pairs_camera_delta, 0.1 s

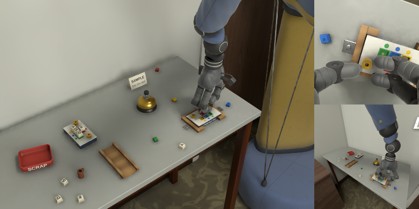R 184 5 1391, 0 77 64, -63 50 -60, 18, tips 0 -21 159, 15 20 160, -15 18 160. Camera 919, 0 -77 -64

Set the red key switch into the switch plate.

position x=-1 y=-7 z=-6 thumb thumb_x=+0 thumb_y=+0 thumb_z=+0 index index_x=+0 index_y=+0 index_z=+0 middle middle_x=+0 middle_y=+0 middle_z=+0
